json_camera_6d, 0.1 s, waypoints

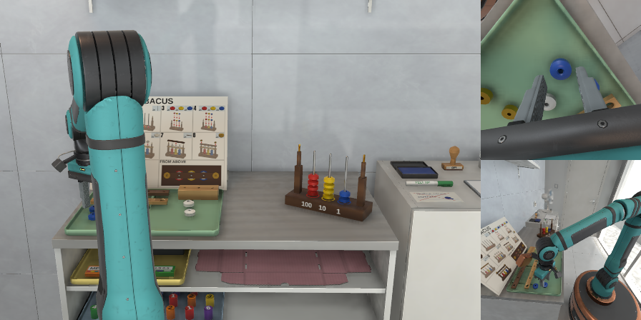R -390 119 1413, 1 95 31, -87 -15 46, 39. Camera 599, 0 -95 -31
{"arm": {"position": [-0.390, 0.119, 1.413], "rotation": [-0.485, 0.275, -0.830, -0.875, -0.145, 0.462], "gripper": 0.039}}

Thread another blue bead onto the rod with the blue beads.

{"arm": {"position": [-0.389, 0.141, 1.418], "rotation": [-0.484, 0.275, -0.830, -0.875, -0.145, 0.462], "gripper": 0.039}}
